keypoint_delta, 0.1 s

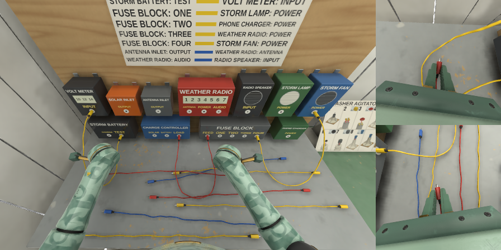R 239 598 280, 55 82 17, 28 1 -96, 11. L -385 596 283, -55 82 16, 27 -1 96, 11. Base. Head 0 47. Camera 1477, 0 74 68, 100 0 0

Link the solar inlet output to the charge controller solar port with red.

R500493447502499491497498513 L507489462502501497505500518 B500500500
